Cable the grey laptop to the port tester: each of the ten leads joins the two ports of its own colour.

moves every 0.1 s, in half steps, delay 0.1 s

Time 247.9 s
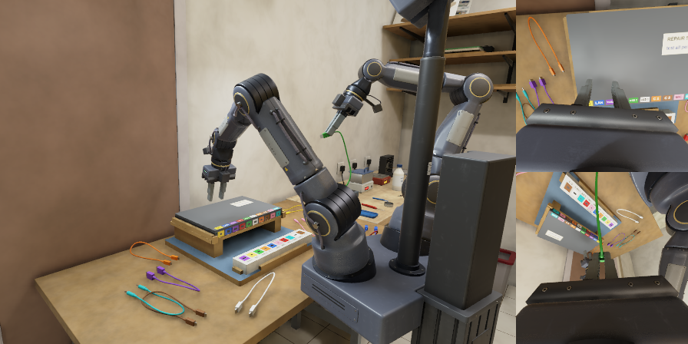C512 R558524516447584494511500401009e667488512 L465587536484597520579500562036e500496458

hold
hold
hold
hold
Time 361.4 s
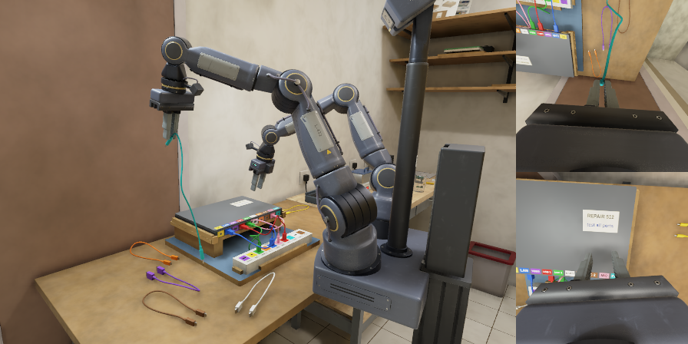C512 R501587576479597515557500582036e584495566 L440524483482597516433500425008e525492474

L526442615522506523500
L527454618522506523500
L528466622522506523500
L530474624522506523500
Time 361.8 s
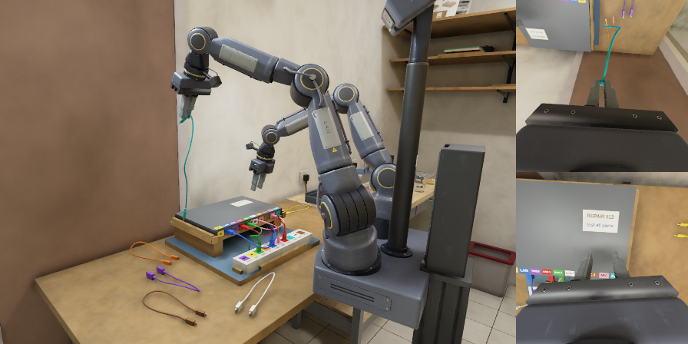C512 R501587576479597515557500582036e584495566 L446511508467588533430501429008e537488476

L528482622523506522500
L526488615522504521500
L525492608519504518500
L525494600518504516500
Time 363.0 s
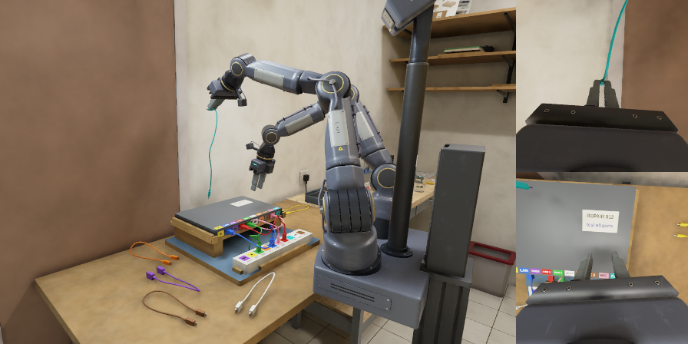C512 R502587576479597515557500582036e584495566 L458506563447559561425500434008e556492490

hold
hold
hold
hold
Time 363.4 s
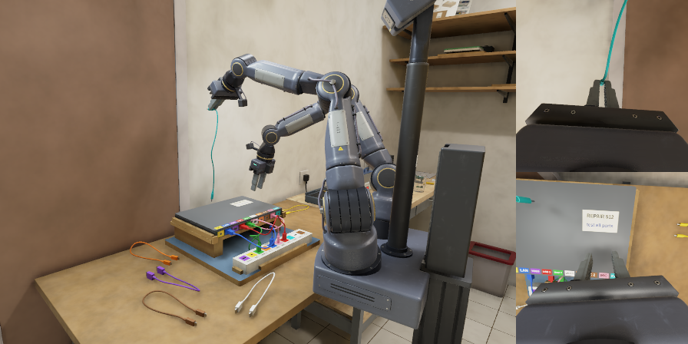C512 R502587576479597515557500582036e584495566 L458506563447559561425500434008e556492490

L501498496
L500498494
hold
hold
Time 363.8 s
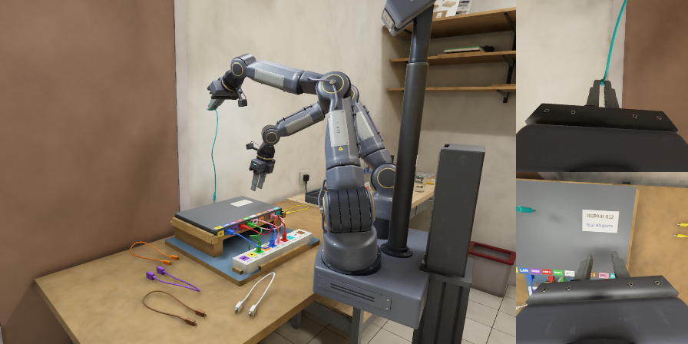C512 R502587576479597515557500582036e584495566 L458506562447559561425500434008e556492490

R501498499
hold
hold
hold
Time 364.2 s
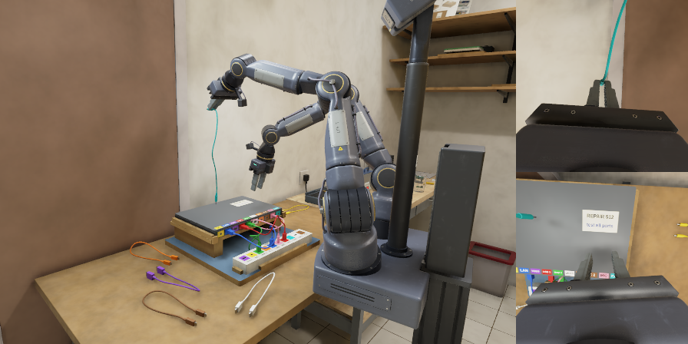C512 R502587576479597515557500582036e584495566 L458506562447559561425500434008e556491490

hold
hold
hold
hold
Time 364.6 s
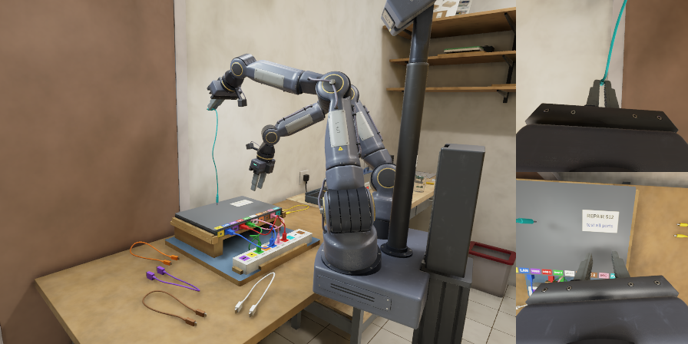C512 R502587576479597515557500582036e584495566 L458506562447559561425500434008e556492490

hold
hold
hold
hold
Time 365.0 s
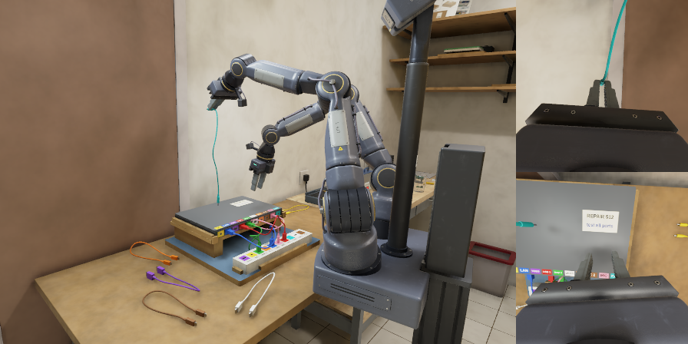C512 R502587576479597515557500582036e584495566 L458506562447559561425500434008e556492490

hold
hold
L505520469496506499500
L508544436490512496500
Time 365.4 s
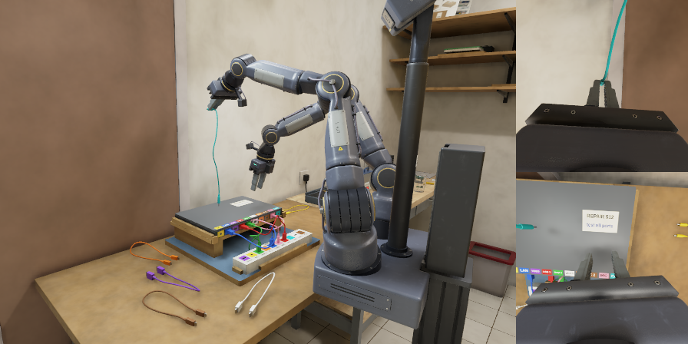C512 R502587576479597515557500582036e584495566 L458506562447559561425500434008e556492490

L513560410486514492500
L515572396481516491500
L514578395481518491500
L514582395480520489500
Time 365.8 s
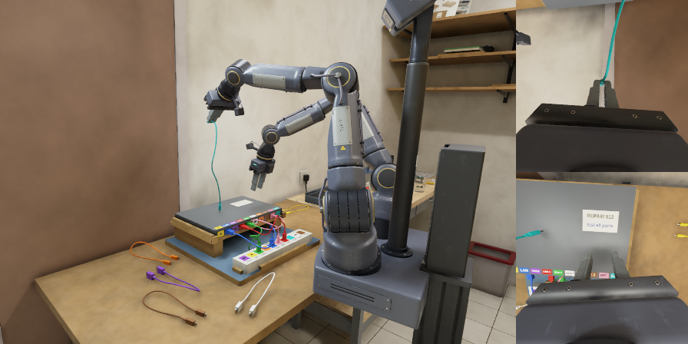C512 R502587576479597515557500582036e584495566 L460519545455567559419497442008e558486478

L512586399478522491500
R497498494500504500500 L512590402477522489500
R477498475500522500500 L513594408476524488500
R450498451500544500500 L511600409474526487500
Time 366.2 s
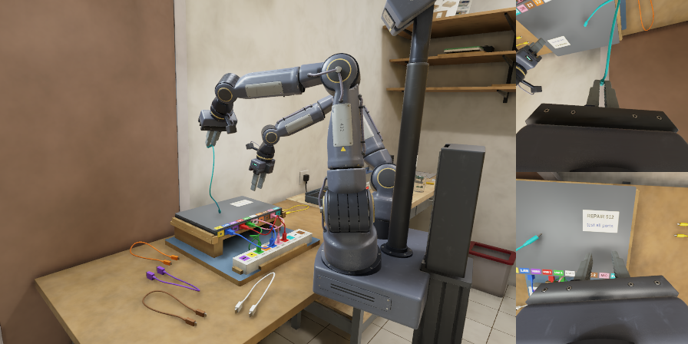C512 R501587576479597515558500581036e584495566 L462538523470579554410495457008e553482466

R428500427500562500500e413526441 L510600413474526487500
R417500414500574500500e397540426 L511600415473526488500
R412498407500580500500e392558413 L510584430477522489500
R415498409501580501500 L508562447483516492500
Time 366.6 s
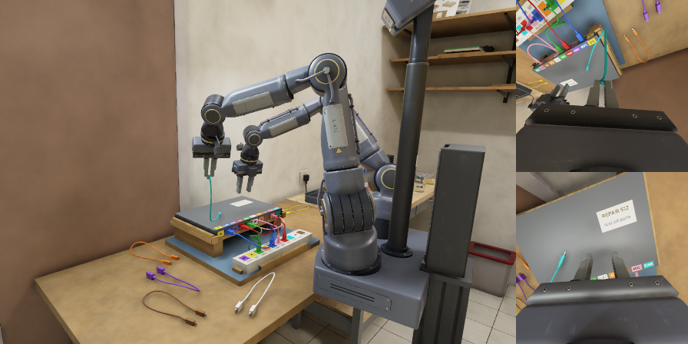C512 R486587562488597522587500549036e566500554 L464561504488590542403498476008e544483464

R430498426501566501500 L507538466490510496500
R446498444500550503500 L506520481494506497500
R469498468500530503500
R484498482499516501500 L503500500
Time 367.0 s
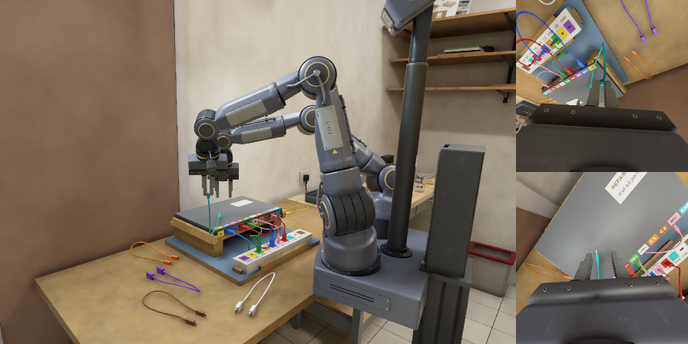C512 R470587545500597526600500501036e547516537 L465571495495594535401500485008e539484466

R496496493500506500500
hold
hold
hold
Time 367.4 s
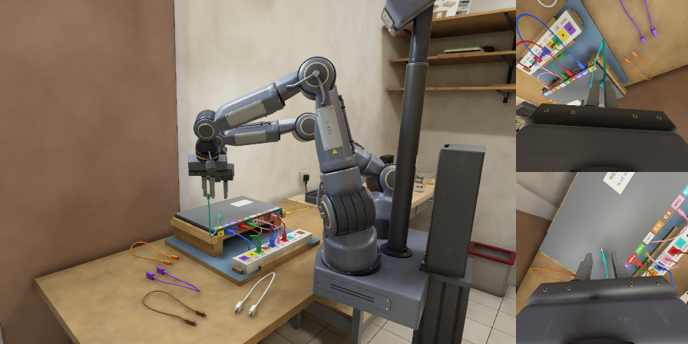C512 R468587543502596526600499494036e544520534 L465571495495594534401501485008e539484466

R503498500499500501500
hold
L504496504
L506496505
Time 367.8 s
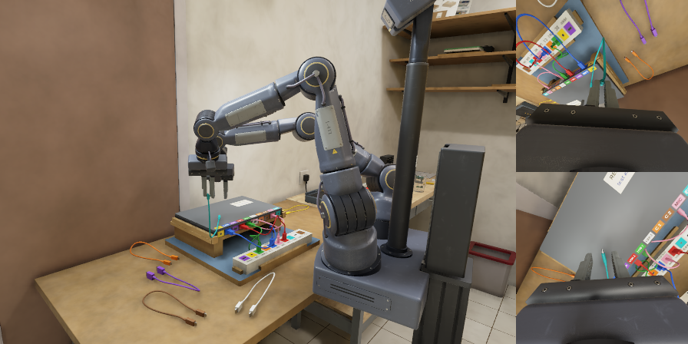C512 R468587543502597526600500494036e544520535 L465571495495594534401500485008e539484466

hold
hold
hold
R504520490500494500491 L502498489
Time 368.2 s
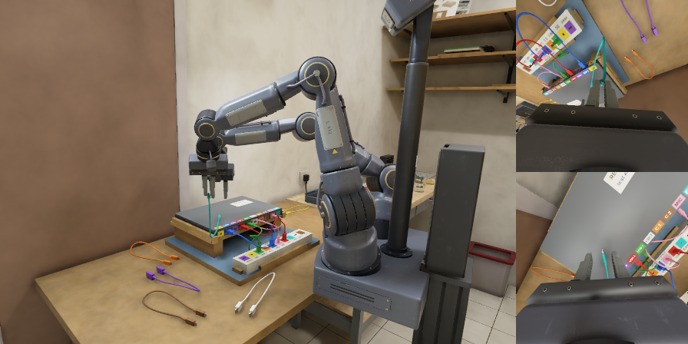C512 R468587543502597526600500494036e544520535 L465571496495594534401500485008e540484466

R505544480500488500500 L502498477
R505560472500484500500 L501500476
R505564472500484500500 L502498480
R505552483501490501500 L504498490
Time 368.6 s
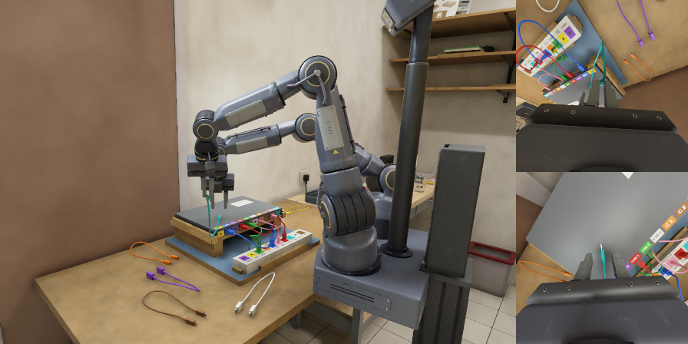C512 R468597538500597526600500503032e544520533 L464571492495594534401500485008e539484464

R504536493
R503520500 L504498501499500501500
R503510503
hold
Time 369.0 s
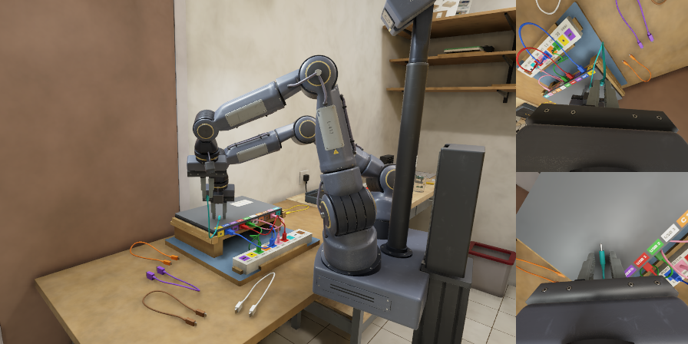C512 R468605536498596526600500506027e543522532 L465571491495594534401500485008e539484463

hold
R503498500500498500473
hold
hold
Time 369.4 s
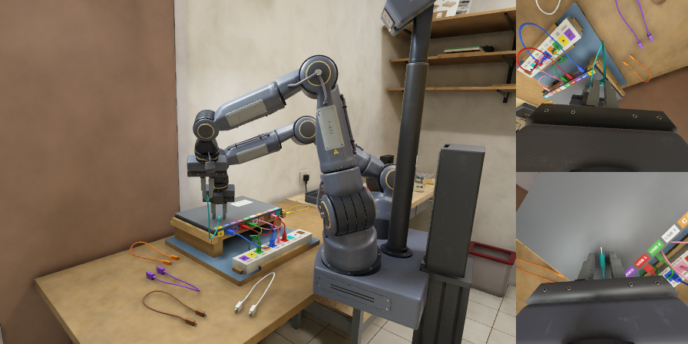C512 R468605537498596526600500507027e543523532 L465571491495594534401500485008e539484463

R503498500
hold
hold
hold
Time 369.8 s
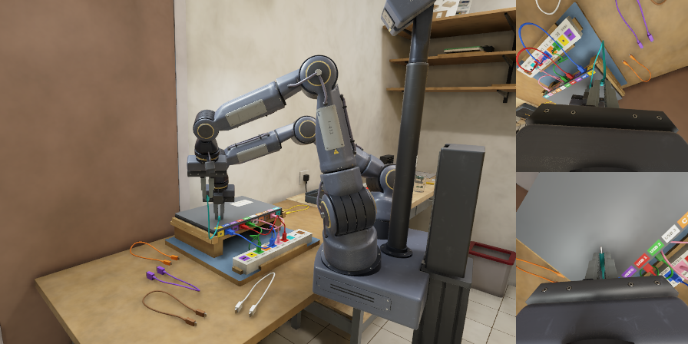C512 R468605536498596526600500507009e543523532 L465571491495594534401500485008e539484463

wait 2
Le491496475
Le487494455
Le487498452
Le487500458
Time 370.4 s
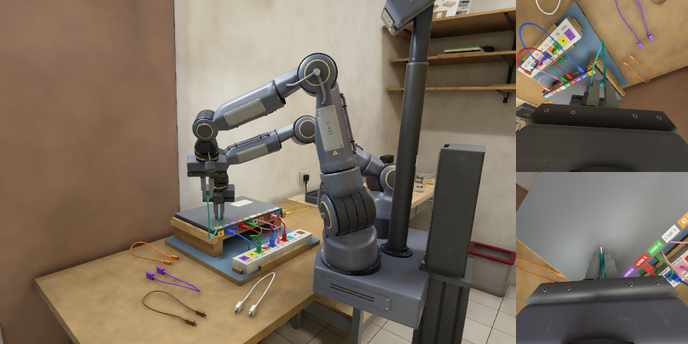C512 R468605536498596526600500507009e543522532 L465571491495594534401500485008e538483458

Le486500462
R506490505 L507500504503492497500e491500472
R515472516499494501500 L519508509504474490500e500500489
R527466536499486501500 L529516516507458484500
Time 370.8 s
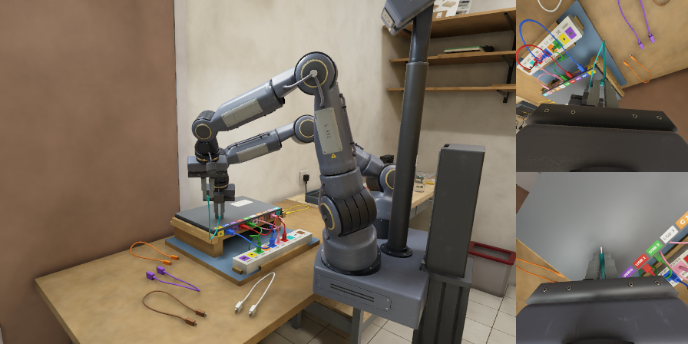C512 R469604537498596526600500508009e543522533 L465571491495594535402502480008e536483449

R544478561499476499500 L537522521508444480500
R555494576499470499500 L539526523511436477500
R559498583500466500500e552454570 L540528524510434474500
R559498580500466500500 L540526524509436476500
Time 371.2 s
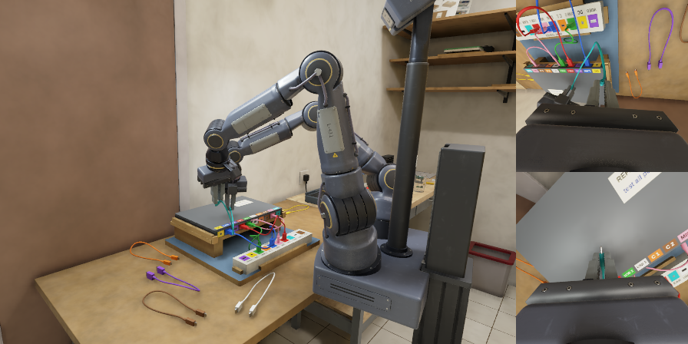C512 R478600551493597524596500526009e552511542 L473577496494592539421520442008e539482450

R561498581501466499500 L543526524510434474500
R559498580501468499500 L545524525510434474500
R559498580500468500500 L548524525512434473500
R558498579500468500500 L549522527512436473500
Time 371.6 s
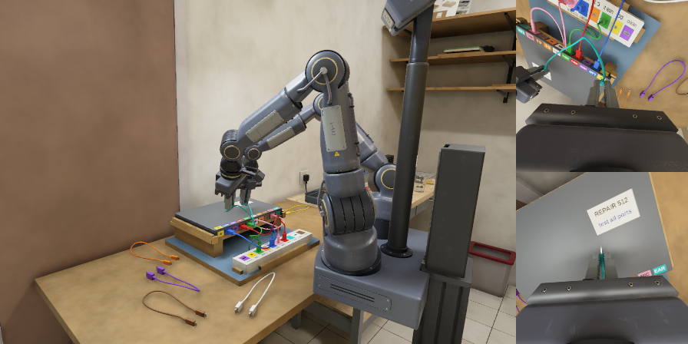C512 R493600571486597522585500553009e567501559 L483584502492590543471539413008e544481454

R558498579500466500500 L550520528512438473500
R555498573500470500500 L553520531512438470500
R541498555500478500500 L555518532512438470500
R525498535500484500500 L558518532513436468500
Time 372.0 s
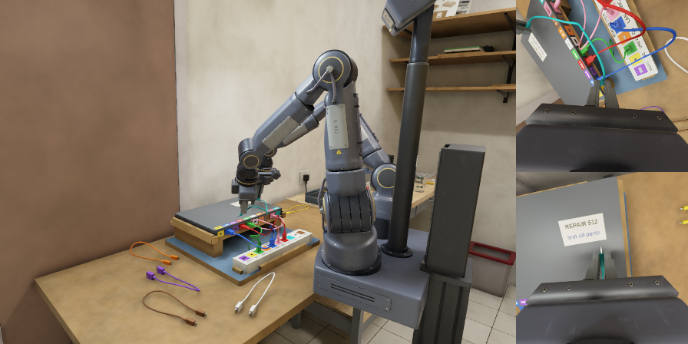C512 R503600585482597519572500569009e577499568 L493588508491588546517547413008e548481457

R512498514 L556516531515438470500
L558516532515438470500
L562514533513440468500
L565512536514440467500
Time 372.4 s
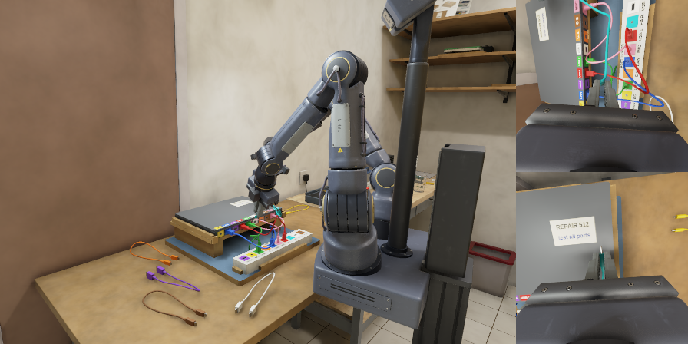C512 R505600588481597518569500573009e581499571 L505592515488586549565545438008e555481461

L566510537514440467500
L571510539516440466500
L572508540516440466500e540504516
L574506541517440464500e546506518
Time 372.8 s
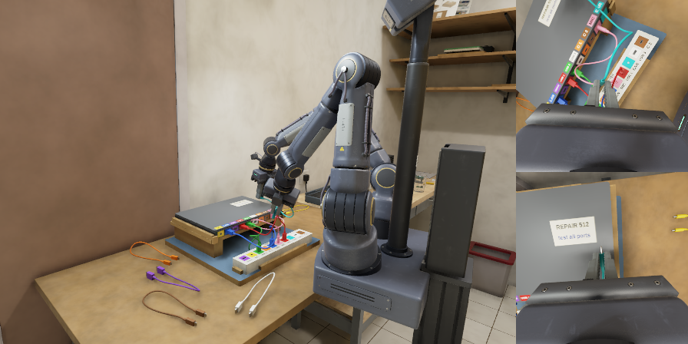C512 R505600588481597518569500572009e581499571 L520595524486584553594529480008e563481464

L575508543517440464500e552510521
L562524539516450468500e564524549
L539550534511464477500e574548594
L516562526507478487500e553556607
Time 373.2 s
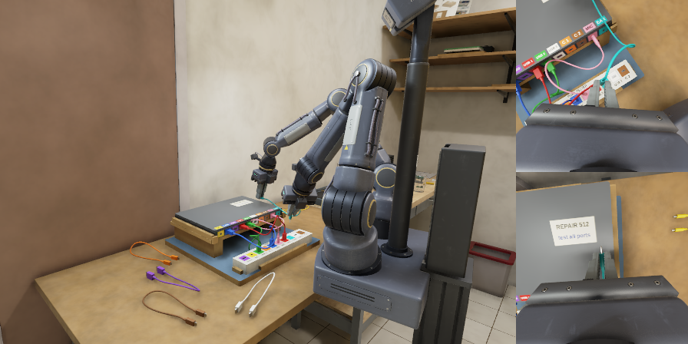C512 R505600588481597518569500572009e580499571 L534599532484582556598505522008e576484471

L501554517e523550590
L495538506503498497500e508538562
L496522502e504524537
L499510499e502512518
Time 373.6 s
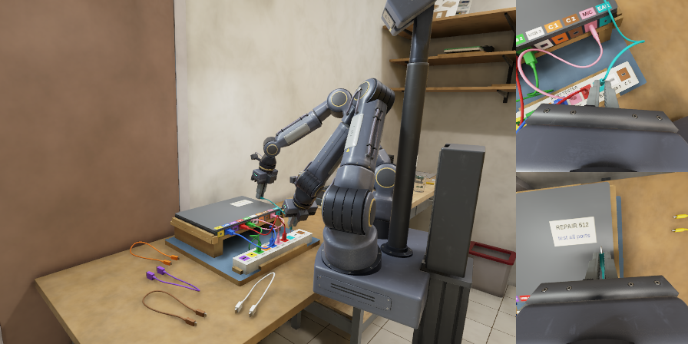C512 R505600588481597518569500572009e580499571 L535610536484581556596500529008e584495490

Le500504506
hold
hold
L501498499
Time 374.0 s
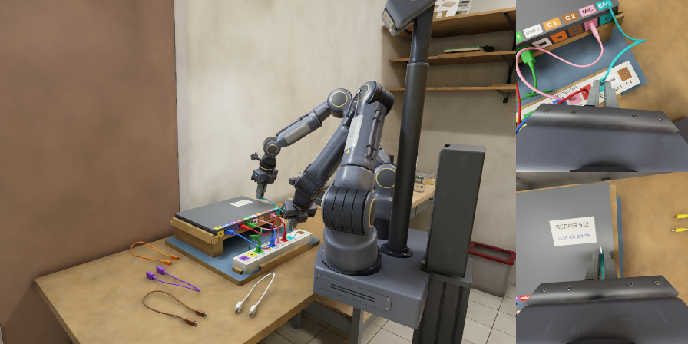C512 R505600588481597518569500572009e581499571 L534611536484581556596500529008e584497492

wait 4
L500498497
R498498496 L498500496
hold
hold
hold
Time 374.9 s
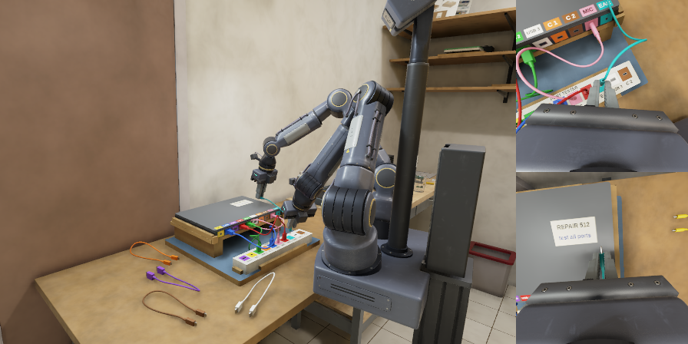C512 R505600588481597518569500572009e580499570 L534611536484581556596500528008e584497492

L500508497
L498516496
L498522496
L500520497
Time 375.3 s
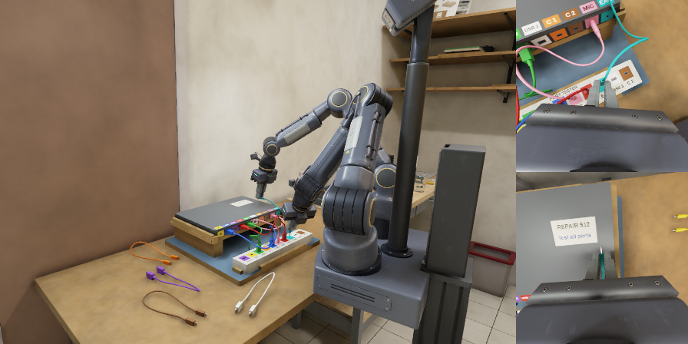C512 R505600588481597518569500572009e580499570 L534613536484581556596500529008e585499495

L500512497
hold
hold
L500502497
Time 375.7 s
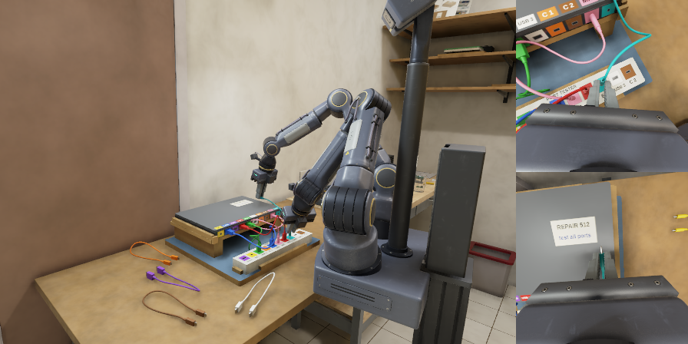C512 R505600588481597518569500572009e580499570 L534616536484581557596499528008e585502498

hold
L501506496
L501512496
L501516496
L503518494
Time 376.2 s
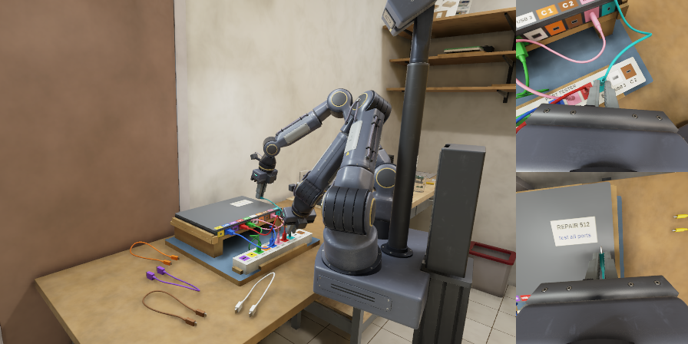C512 R505600588481597518569500572009e580499570 L534617535483580557596499529008e586503500

L503520494
L503522494
hold
hold
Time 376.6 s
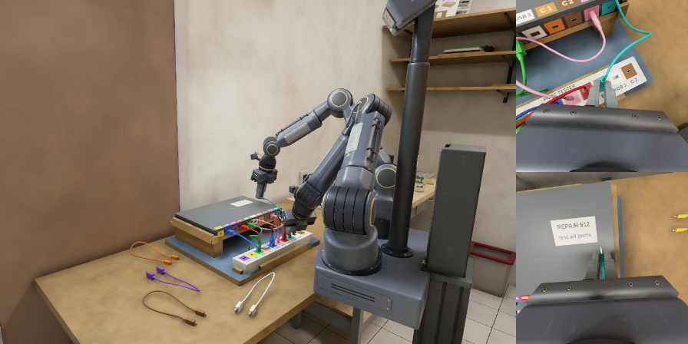C512 R505600588481597518569500572009e580499571 L534618536483579559596499529008e587506502

L501510496496500499500
L501502496500500500512
L501500496
hold
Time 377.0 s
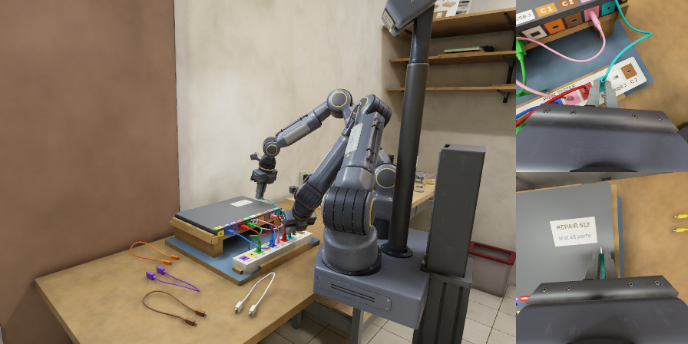C512 R505600588481597517569500572009e580499571 L534618535483578560596499529008e588506502

hold
hold
L501498499
hold
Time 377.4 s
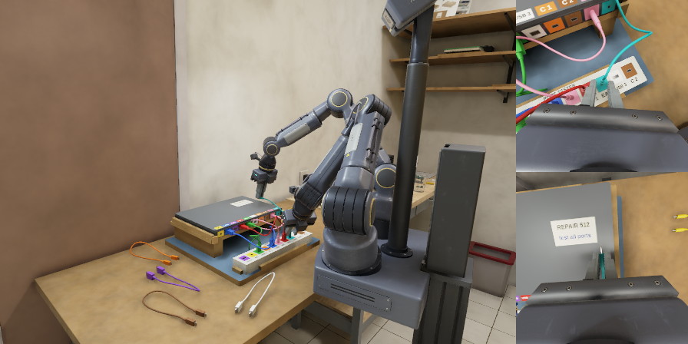C512 R505600588481597518569500572009e580499570 L534618535483579559596499529020e588506502

hold
R505498494 L501494499e504498498
R523498478 L501464496e496462461
R544498459 L503430491e480424413
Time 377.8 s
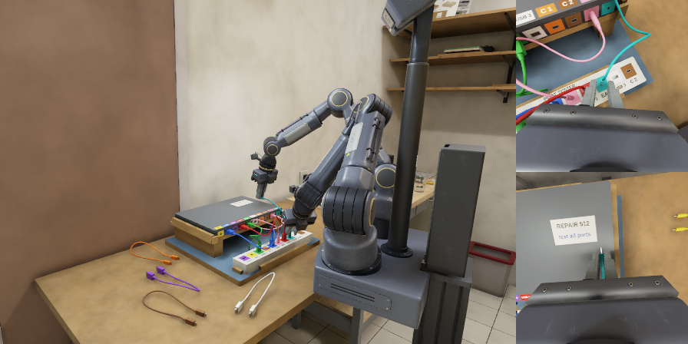C512 R506600587481597517569500572009e581499570 L534616535483579559596499529020e588506501

R553496449 L504412487e465408379
R553496446 L504410490e453414363
R549498450 L501420490e435430362
R538498465 L496442493499498501500e427454391
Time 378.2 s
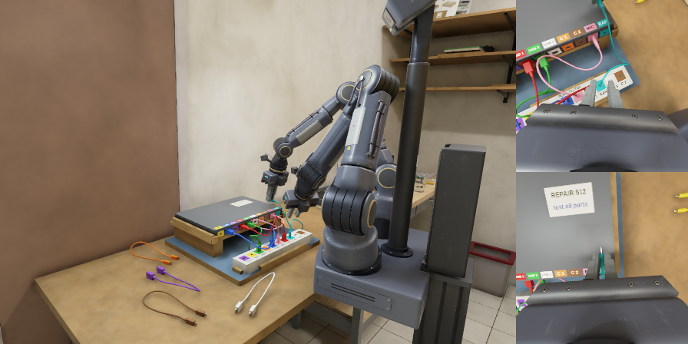C512 R517599576481597518569500572009e587493566 L535598534483579559596499528020e581488477

R523498478 L490468493497498500500e431474433
R518498484 L489478495494498500500
R518498484 L490478496496498502500
R516498482 L487476496500496503500
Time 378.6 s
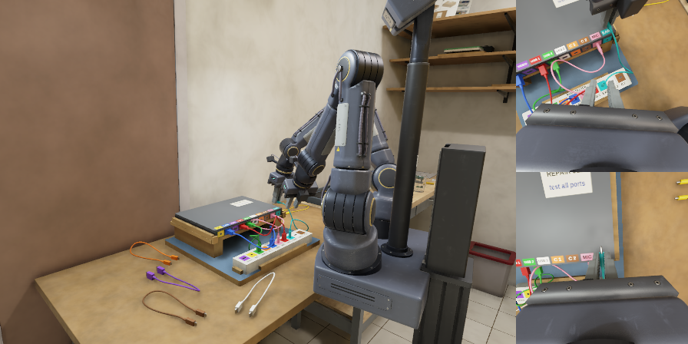C512 R522599571481597518569500572009e591490563 L533590533482581556595500530020e563480458

R518498484 L487474493e428504449
R521498484 L490472493497498503500e439506451
R518500481 L488474492496498502500
R519500482 L490476493496498502500
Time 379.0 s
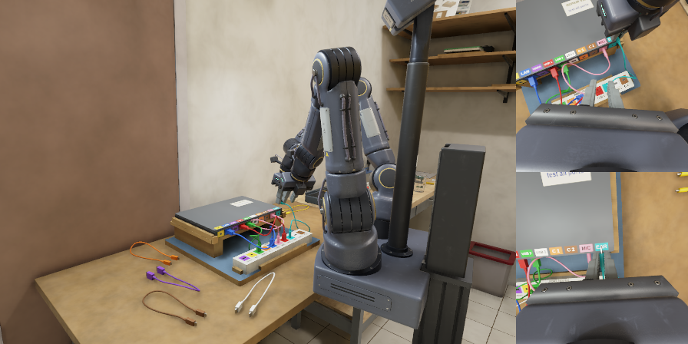C512 R526599568481597518569500572009e594489562 L530585531479581555595503532020e546480446

R522516479501500501500 L456480486489490506500
R527540474 L406484475476480511500
R521550481 L373488466469474512500
R505544494e465514503 L369494462468474514513
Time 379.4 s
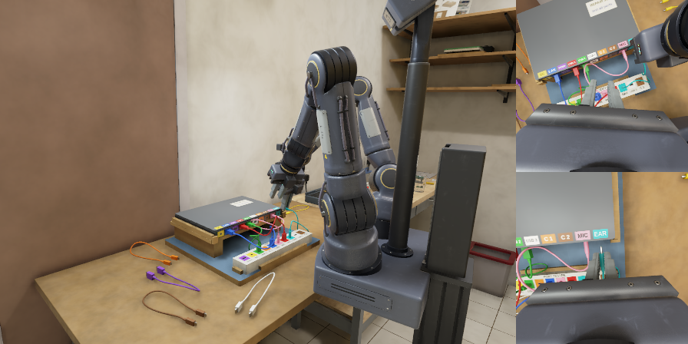C512 R530605563481596518569500572009e593488560 L515581528470585542591512541020e542481442

R499532501 L370498455464474513500
R500518503 L374498445462474508500
R503506500 L382502430462474503500
R501502499 L390506419460474498500
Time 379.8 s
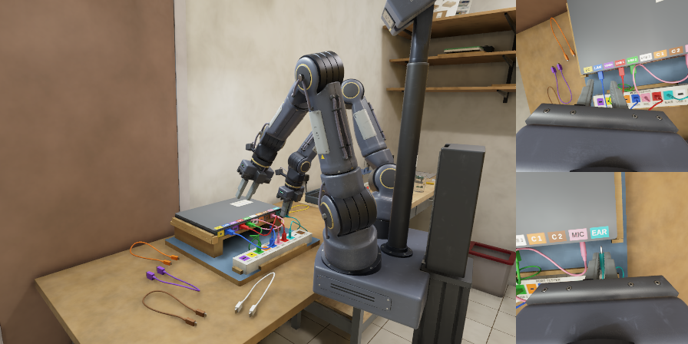C512 R530611563481596518569500572009e586491560 L484581515459591507579532552033e536483452

L399510406457474493500
L410512400457474487500
L421516391458474480500
L432518382461474474500
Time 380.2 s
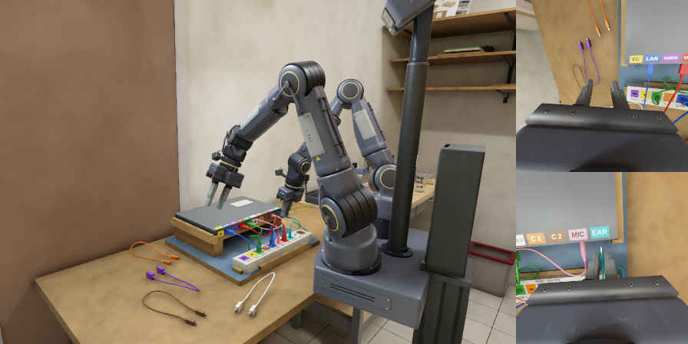C512 R530611563481596518569500572009e586491560 L465583497467591475573541555033e529487460

L448522377465474467500
L462526374468474461500
L478530378475476457500
L488536379479474455500
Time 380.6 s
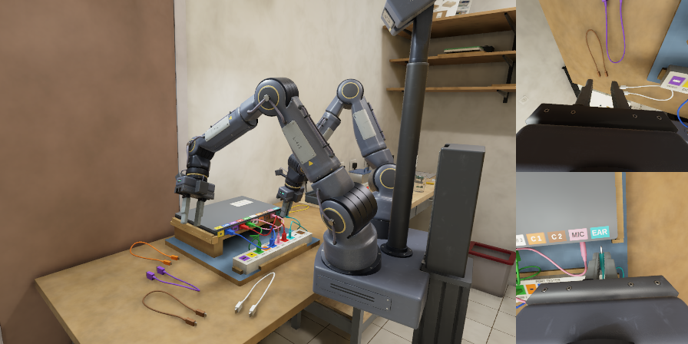C512 R530611563481596518569500572009e586491560 L454588470499585448573536558033e514496466

L498548383483474454500
L503562391487476452500
R503498500 L511578403493476455500
L517590415497478459500
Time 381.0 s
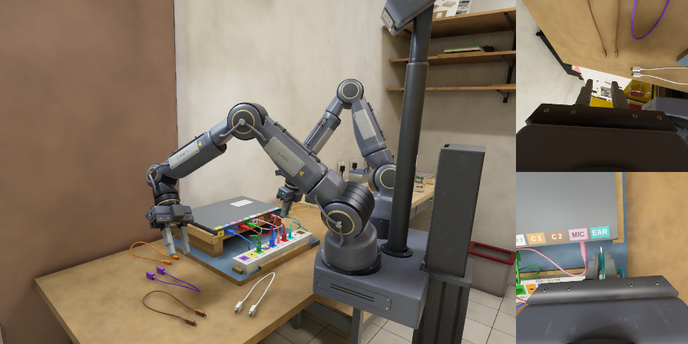C512 R530611563481596518569500572009e586491560 L453601446539572442570517569033e496512465

L518580434502482469500
L515564451502486477500
L513544468501492484500
R503500500 L508524483500496492500
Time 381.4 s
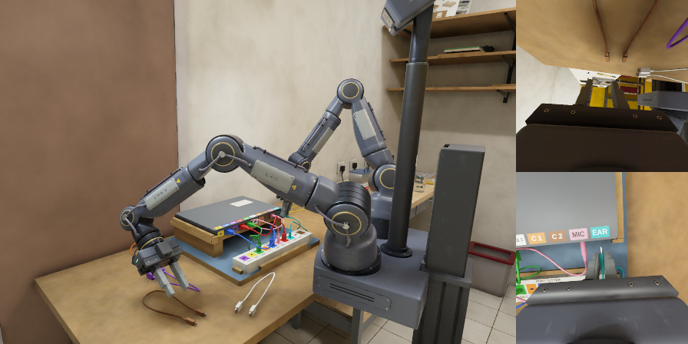C512 R530611563481596518569500572009e587490560 L456617432562560449563502578033e483532459

L503508494500498497500
hold
L503498500
hold
hold
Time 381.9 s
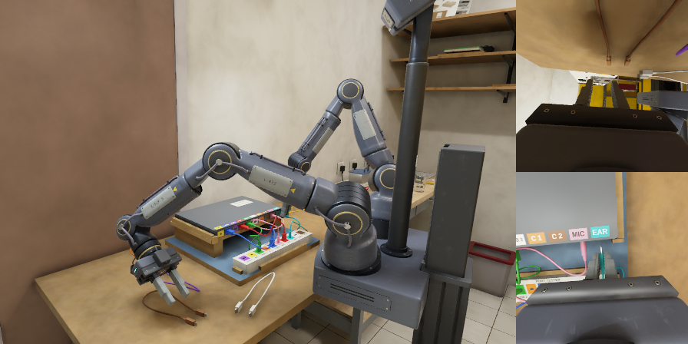C512 R530611563481596518569500572009e586490560 L456620431564559450562500579033e481536458

hold
hold
R503500503 L503496503
hold
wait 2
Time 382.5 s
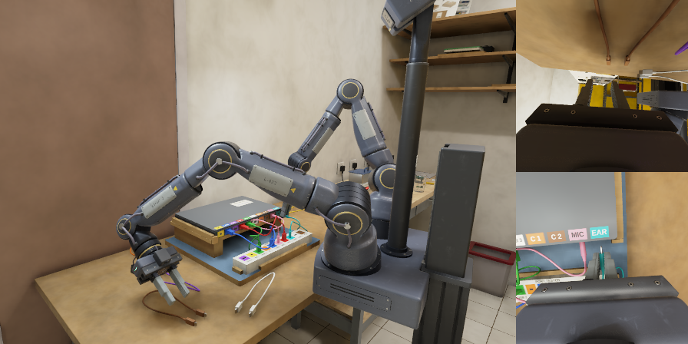C512 R530611564481596518569500572009e586491560 L456619431564559450562500579033e481536458

R500496506 L513516501500492500490
R498496511 L524534501500484500500
R491498513 L524544501500482500500
R486498515 L521548501500486500500
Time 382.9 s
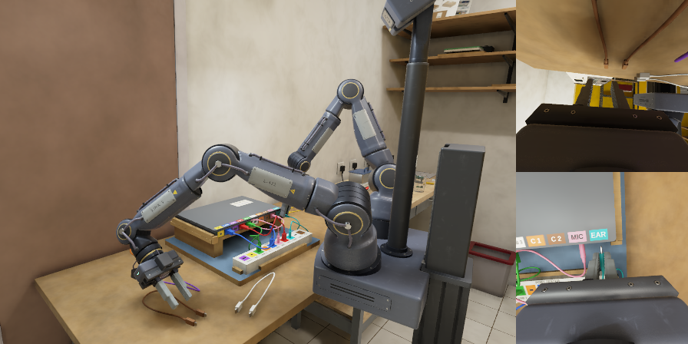C512 R530611565481596518569500572009e587491561 L459623431567559454557500582028e480538457

R493498510 L513540501501492501500
L507526501
R503498506 L503514500
L503508500
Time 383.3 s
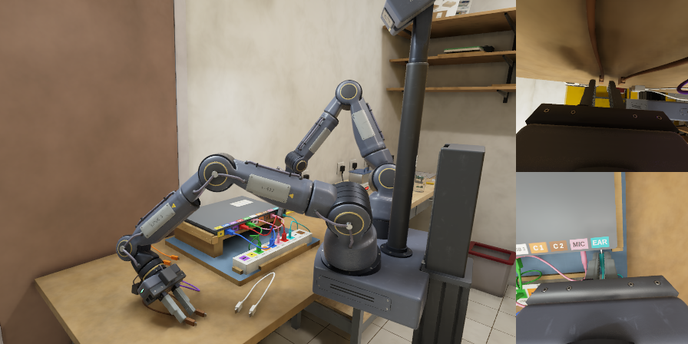C512 R527611566481597518569500573009e586492562 L461632431570559459551500586023e478544455

hold
hold
L503496500500500500476
hold
hold
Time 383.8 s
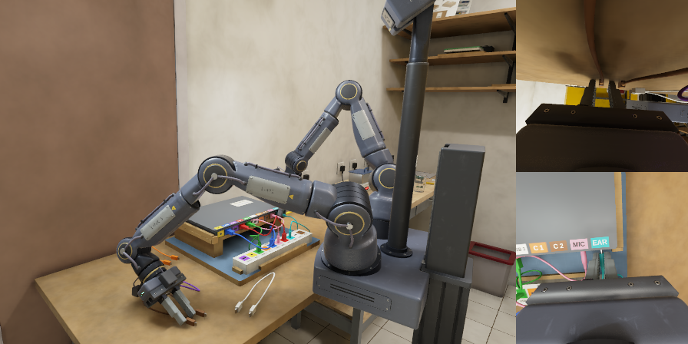C512 R527611566481597518569501573009e586492562 L461633431570559459551499586023e478545455

hold
hold
hold
hold
